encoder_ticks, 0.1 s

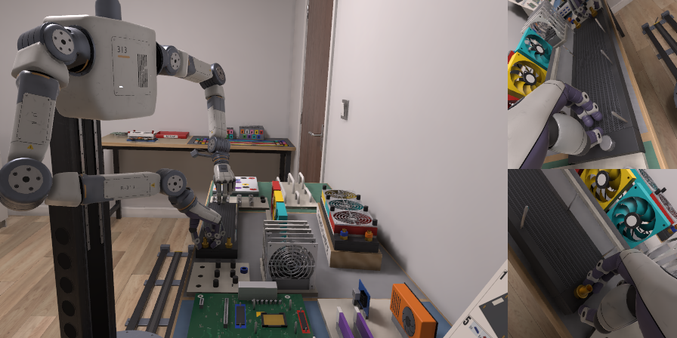R joints 15 31 -60 106 21 -51 12, 387 -28 845, 0 0 -100, 65 76 0, 23, tips 15 28 124, 24 66 126, 6 66 125, -10 40 66, -22 39 59. L joints -3 85 -66 113 -114 -5 155, 246 332 853, 3 -3 -100, -63 77 -4, 8, tips 16 -40 124, 24 -63 126, 6 -63 125, -10 -40 66, -21 -39 59. Torso joints 861. Base. Camera 888 -906 1299, -37 90 -22, 92 39 3
2222,2400,1365,3259,2287,1473,2189,23,15,28,124,24,66,126,6,66,125,-10,40,66,-22,39,59,2018,3015,1295,3337,756,1991,3814,8,16,-40,124,24,-63,126,6,-63,125,-10,-40,66,-21,-39,59,861,0,0,2048

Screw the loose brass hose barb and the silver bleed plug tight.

2221,2398,1365,3261,2283,1467,2191,22,15,28,124,23,63,126,6,66,125,-10,40,66,-21,39,59,2025,3012,1275,3325,727,1983,3839,40,17,-7,126,23,-62,126,6,-63,126,-10,-40,66,-21,-39,59,860,0,0,2048
